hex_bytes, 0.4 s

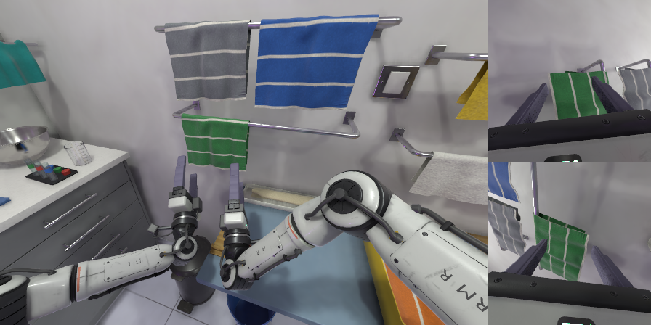R -21 341 459, -3 -35 94, 12 93 35, 95. L -191 347 516, -14 -34 93, -12 -93 -36, 95. Base. Head 0 32. Camera 574, 0 53 85, 100 0 0

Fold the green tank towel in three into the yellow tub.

82B8158758008008004137D57C488680080080041C800800800800800
